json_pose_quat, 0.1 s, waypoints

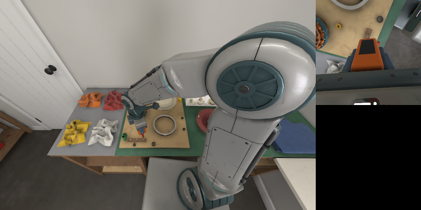R 283 279 182, 0 0 -100, -87 -49 0, 42. Base. Camera 0 158 717, 64 7 -77, 10 -99 0
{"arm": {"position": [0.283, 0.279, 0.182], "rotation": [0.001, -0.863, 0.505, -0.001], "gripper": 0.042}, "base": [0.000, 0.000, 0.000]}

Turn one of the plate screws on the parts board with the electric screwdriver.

{"arm": {"rotation": [-0.001, -0.864, 0.503, -0.001], "gripper": 0.032}, "base": [0.000, 0.000, 0.001]}
